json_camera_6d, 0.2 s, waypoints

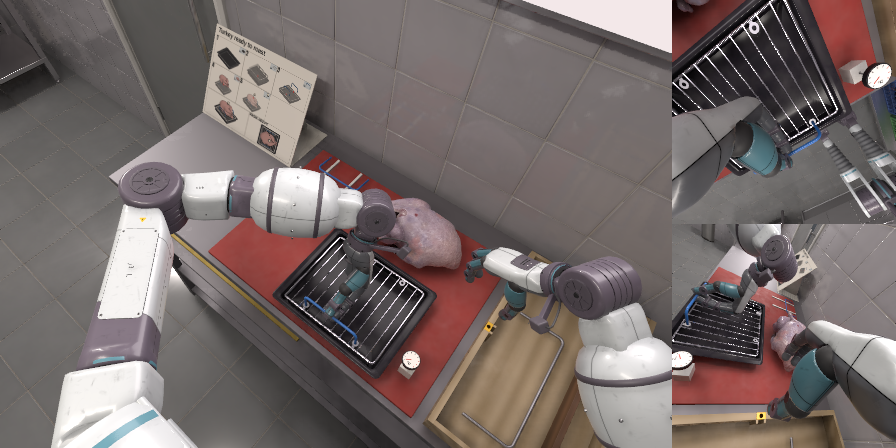R 320 145 848, -1 56 83, -48 -73 49, 77, tips 21 9 153, 30 107 155, 6 107 154. L -7 200 924, -58 80 -14, -20 -31 -93, 1, tips 21 -44 154, 29 -65 154, 6 -66 154. Base. Camera 986, 1 -56 -83
{"right": {"position": [0.320, 0.145, 0.848], "rotation": [-0.878, 0.389, -0.278, -0.478, -0.729, 0.490], "gripper": 0.077, "thumb": [0.021, 0.009, 0.153], "index": [0.030, 0.107, 0.155], "middle": [0.006, 0.107, 0.154]}, "left": {"position": [-0.007, 0.200, 0.924], "rotation": [0.788, 0.513, -0.342, -0.199, -0.313, -0.929], "gripper": 0.001, "thumb": [0.021, -0.044, 0.154], "index": [0.029, -0.065, 0.154], "middle": [0.006, -0.066, 0.154]}, "base": [0.000, 0.000, 0.000]}

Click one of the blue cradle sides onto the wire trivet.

{"right": {"position": [0.320, 0.145, 0.848], "rotation": [-0.885, 0.379, -0.272, -0.466, -0.732, 0.497], "gripper": 0.077, "thumb": [0.022, 0.009, 0.153], "index": [0.030, 0.107, 0.155], "middle": [0.006, 0.107, 0.154]}, "left": {"position": [-0.006, 0.203, 0.931], "rotation": [0.788, 0.513, -0.342, -0.202, -0.310, -0.929], "gripper": 0.000, "thumb": [0.022, -0.056, 0.151], "index": [0.029, -0.057, 0.150], "middle": [0.006, -0.063, 0.153]}, "base": [-0.001, 0.000, 0.000]}
